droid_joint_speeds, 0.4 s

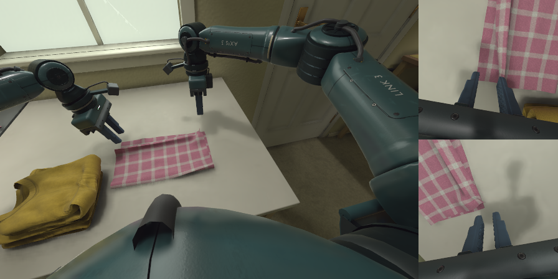R joints 97 16 -100 65 -75 91 -34, 540 -93 888, -14 0 -99, 98 -16 -14, 16. L joints 90 44 -92 90 100 -77 -51, 509 178 860, 1 -25 -97, -99 10 -3, 30. Torso joints 302. Base. Head -14 48. Camera 105 -19 1228, 64 -16 -75, -24 -97 0

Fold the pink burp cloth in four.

[0.00, 0.00, 0.00, 0.00, 0.00, 0.00, 0.00, 0.85, 0.13, -0.18, -0.18, 0.23, -0.29, -0.26, 0.67, 0.72, 0.000, 0.000, 0.000, 0.000, 0.00, 0.00]
